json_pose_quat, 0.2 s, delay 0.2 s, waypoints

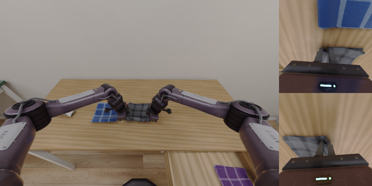R 520 -61 839, 7 26 -96, -100 0 -7, 12. L 530 80 837, 7 -26 -96, 100 0 7, 20. Base. Head 0 45. Camera 137 0 1481, 70 0 -71, 0 -100 0
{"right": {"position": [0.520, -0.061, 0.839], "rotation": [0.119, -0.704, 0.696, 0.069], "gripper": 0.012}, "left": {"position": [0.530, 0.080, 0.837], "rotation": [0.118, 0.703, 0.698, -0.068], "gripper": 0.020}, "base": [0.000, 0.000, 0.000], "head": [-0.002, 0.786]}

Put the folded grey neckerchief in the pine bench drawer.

{"right": {"position": [0.523, -0.062, 0.838], "rotation": [0.117, -0.704, 0.697, 0.068], "gripper": 0.006}, "left": {"position": [0.532, 0.080, 0.837], "rotation": [0.116, 0.702, 0.699, -0.069], "gripper": 0.016}, "base": [0.000, 0.001, 0.000], "head": [-0.001, 0.786]}
